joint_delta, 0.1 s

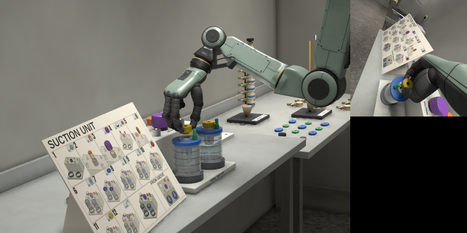R joints 10 5 111 32 -95 -52, 534 37 180, 0 0 -100, 63 78 0, 25, tips 19 33 148, 30 78 150, 7 78 149, -14 52 67. Torso joints 779. Base. Camera -27 1564 568, 35 -91 -22, -93 -35 -4

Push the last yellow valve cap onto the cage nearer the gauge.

R503500492507502498486t505541483i497478492m500481491r500500500 B500500500
